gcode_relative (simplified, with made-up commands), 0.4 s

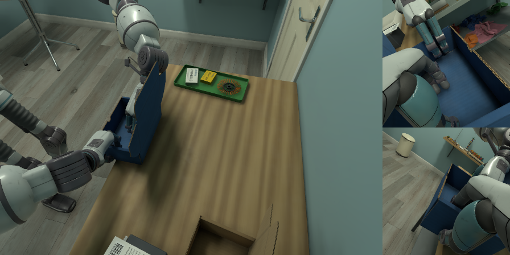R 604 -106 829, 1 23 -97, -2 97 23, 5, tips 21 47 152, 29 72 154, 6 72 154. L 644 54 823, -10 -2 -100, 3 100 -2, 57, tips 22 -20 153, 30 -98 154, 5 -98 154. Base. Camera 972 -471 1529, -14 61 -78, 97 23 0

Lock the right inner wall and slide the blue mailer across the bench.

T1 G91 G1 X0.1 Y-0.2 Z-1.2 A0.0 B0.0 C0.0 S0.0
T1 M100 (thumb) 0.3 -1.3 0.6
T1 M100 (index) 0.2 1.3 0.8
T2 G91 G1 X0.0 Y-0.1 Z16.7 A0.0 B-0.2 C0.3 S59.5
T2 M100 (index) 0.1 -1.1 0.0
T2 M100 (middle) -0.1 -1.1 -0.1
